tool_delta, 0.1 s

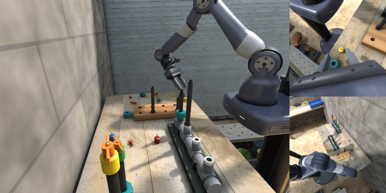R 204 322 879, 49 76 -42, -64 -1 -76, 52. Base. Camera 401, -1 39 92, 100 4 0

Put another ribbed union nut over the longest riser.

R476474502505503495500
